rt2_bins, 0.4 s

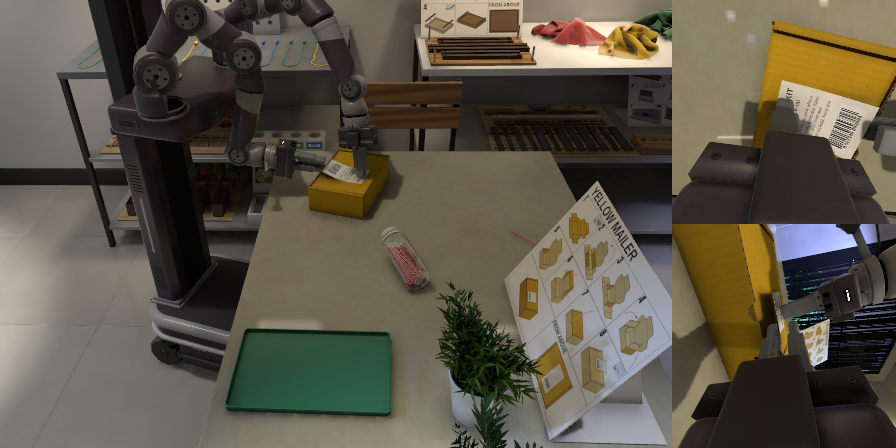R 422 -38 849, 96 23 -14, 13 4 99, 14. L 535 -29 839, 17 -25 -95, -99 -4 -17, 0. Base. Camera 978 -1354 1628, -30 77 -57, 94 35 -3

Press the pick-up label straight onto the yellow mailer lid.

0 132 56 140 124 150 124 146 102 129 138 128 128 128 254 128 128 128
